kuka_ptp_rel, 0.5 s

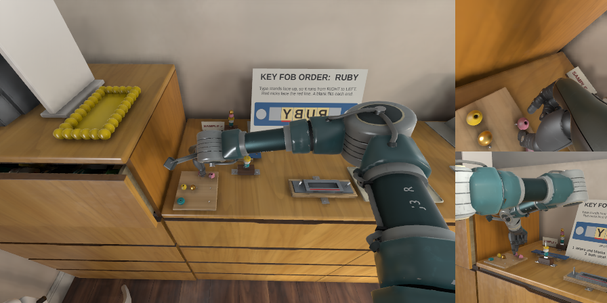R joints 91 20 -107 102 -129 57 -109, 542 94 37, 0 -1 -100, 90 44 0, 16, tips 15 25 124, 16 69 125, 6 43 73, -10 40 65, -21 39 59. Torso joints 853. Base. Head 0 46. Camera 136 -2 546, 70 0 -72, 0 -100 0

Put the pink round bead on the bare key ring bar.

PTP_REL {A1 -1.03, A2 -0.17, A3 -0.50, A4 -0.48, A5 -1.29, A6 -0.52, A7 0.49}
GRIP(14.0)
SET_thumb({thumb_x 0.2, thumb_y -0.7, thumb_z 0.0})
SET_index({index_x -0.3, index_y -0.1, index_z 1.1})
SET_middle({middle_x 0.1, middle_y -0.1, middle_z 1.3})
SET_ring({ring_x -0.1, ring_y 1.0, ring_z -0.5})
